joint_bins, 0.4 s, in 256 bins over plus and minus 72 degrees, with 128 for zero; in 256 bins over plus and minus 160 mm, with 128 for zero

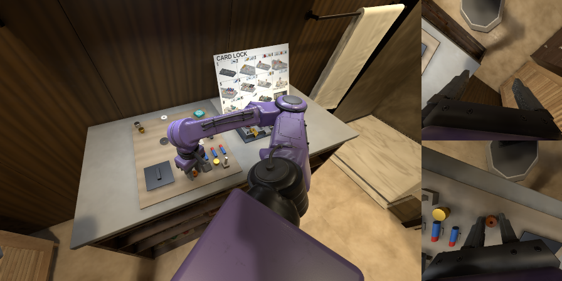R joints 59 81 117 141 -54 -114 97, 322 -256 24, -7 0 -100, 1 100 0, 33. L joints 148 49 57 115 93 109 -161, 408 191 228, 0 0 -100, 0 100 0, 94. Torso joints 697. Base. Head -53 49. Camera 97 -62 549, 39 -52 -76, -80 -60 0

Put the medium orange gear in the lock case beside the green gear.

129 128 128 128 130 127 129 0 128 128 128 128 128 128 128 255 128 128 128 128 128 128
